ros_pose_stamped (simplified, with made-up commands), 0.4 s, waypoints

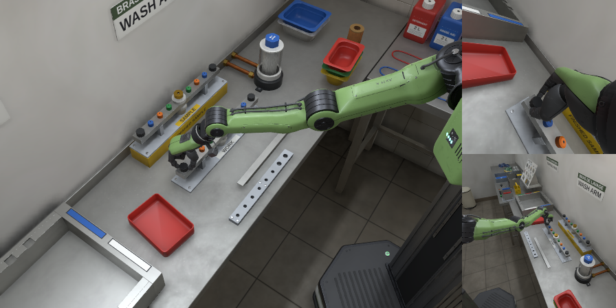R 752 -268 79, 0 0 -100, 97 -23 0, 15, tips 18 25 124, 15 67 125, 6 45 70, -11 42 61. Base. Camera 736 567 1183, -10 -61 -79, -99 14 1
pose: {position: {x: 0.7522, y: -0.2676, z: 0.0786}, orientation: {x: -0.784, y: -0.620, z: -0.002, w: 0.000}}
gripper: {position: 0.0153}
thumb: {thumb_x: 0.0180, thumb_y: 0.0255, thumb_z: 0.1241}
index: {index_x: 0.0150, index_y: 0.0668, index_z: 0.1255}
middle: {middle_x: 0.0065, middle_y: 0.0447, middle_z: 0.0697}
ring: {ring_x: -0.0107, ring_y: 0.0415, ring_z: 0.0614}
base: {forward: 0.0000, left: 0.0000, turn_left: 0.000}

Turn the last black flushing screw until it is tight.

pose: {position: {x: 0.7523, y: -0.2675, z: 0.0786}, orientation: {x: -0.785, y: -0.619, z: 0.000, w: -0.001}}
gripper: {position: 0.0111}
thumb: {thumb_x: -0.0003, thumb_y: 0.0297, thumb_z: 0.1240}
index: {index_x: 0.0315, index_y: 0.0633, index_z: 0.1255}
middle: {middle_x: 0.0064, middle_y: 0.0447, middle_z: 0.0689}
ring: {ring_x: -0.0107, ring_y: 0.0420, ring_z: 0.0611}
base: {forward: -0.0002, left: 0.0000, turn_left: 0.000}
